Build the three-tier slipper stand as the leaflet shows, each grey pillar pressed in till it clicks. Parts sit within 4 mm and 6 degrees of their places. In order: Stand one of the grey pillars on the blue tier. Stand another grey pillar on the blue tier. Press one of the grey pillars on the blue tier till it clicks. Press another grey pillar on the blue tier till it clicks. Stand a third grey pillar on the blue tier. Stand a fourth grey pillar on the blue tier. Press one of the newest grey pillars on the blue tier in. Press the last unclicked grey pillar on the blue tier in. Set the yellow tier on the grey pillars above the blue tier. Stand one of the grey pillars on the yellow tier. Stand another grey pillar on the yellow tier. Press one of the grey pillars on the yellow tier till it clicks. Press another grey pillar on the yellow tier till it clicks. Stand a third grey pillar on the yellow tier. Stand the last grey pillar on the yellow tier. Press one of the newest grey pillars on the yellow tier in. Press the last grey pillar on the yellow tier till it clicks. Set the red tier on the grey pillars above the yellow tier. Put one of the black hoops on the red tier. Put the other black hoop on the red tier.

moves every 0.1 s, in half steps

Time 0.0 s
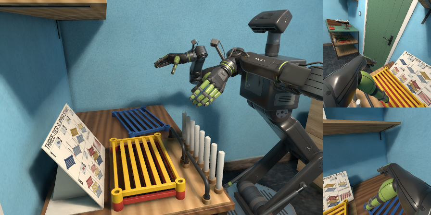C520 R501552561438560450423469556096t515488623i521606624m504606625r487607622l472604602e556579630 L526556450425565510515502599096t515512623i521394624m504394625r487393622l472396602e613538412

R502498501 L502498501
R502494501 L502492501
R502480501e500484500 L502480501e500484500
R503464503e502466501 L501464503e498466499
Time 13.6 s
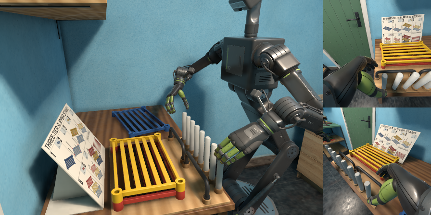C520 R521599526531585456418500443076t515502625i521592625m504592625r487593622l472594608e536576636 L552596418474585545586500550076t515499625i521408626m504408625r488407622l473409609e648583442

hold
hold
hold
hold
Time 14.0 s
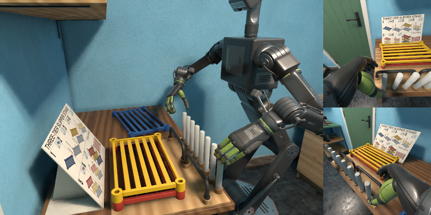C520 R521599526531585456418500442076t515502625i521592625m504592625r487593622l472594608e536576635 L552596418474585545586500550076t515499625i521408626m504408625r488407622l473409609e648583442

R502496504
R501496506
R502496504
hold
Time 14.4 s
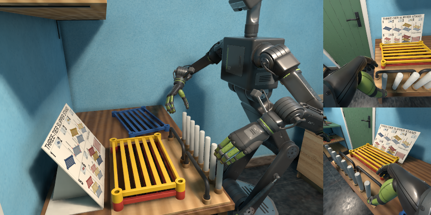C520 R521598526531585456418500442076t515502625i521592625m504592625r487593622l472594608e536576636 L552596418474585545586500550076t515499625i521408626m504408625r488407622l473409609e648583442

hold
hold
R502500502 L500500504
R502504500 L499502506
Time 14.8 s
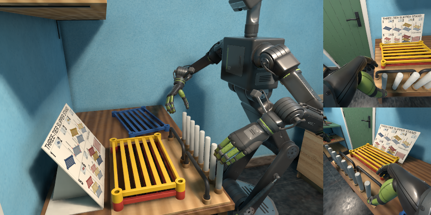C520 R521599526531585456418500442076t515502625i521592625m504592625r487593622l472594608e536576636 L552597418474585545586500550076t515499625i521408626m504408625r488407622l473409609e648583442

R504506500 L499502506
R504504498 L500502504
L500502504
hold
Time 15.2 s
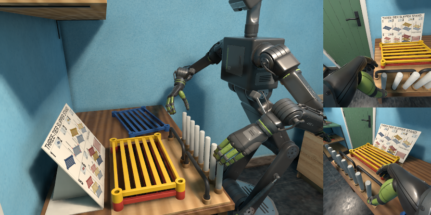C520 R521600525531585456418500442076t515502625i521592625m504592625r487593622l472594608e537577635 L552598418474585545586500550076t515499625i521408626m504408625r488407622l473409609e648583442

hold
hold
R507512495t500509499i500487500m500488500r500488500l500488502 L497512510t500490500i500511500m500512500r500512500l499512501
R513526485 L494528516
